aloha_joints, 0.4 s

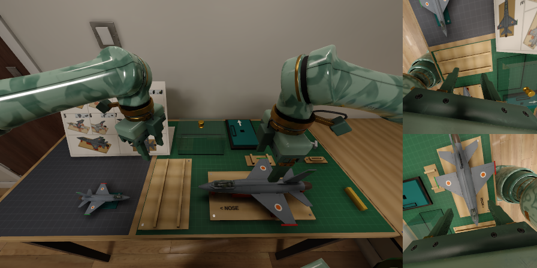R joints 102 63 -72 140 149 -128 49, 345 -241 993, 1 -1 -100, -96 27 -1, 80. L joints 108 19 -86 97 135 -116 -12, 479 36 982, 0 -1 -100, 77 -64 1, 50. Torso joints 248. Base. Camera 185 -23 1287, 70 -20 -68, -28 -96 0
[1.887, 0.326, -1.504, 1.697, 2.364, -2.025, -0.209, 0.45, 1.786, 1.105, -1.257, 2.441, 2.608, -2.226, 0.853, 0.73, 0.248, 0.000, 0.000, 0.000]

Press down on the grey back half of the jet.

done
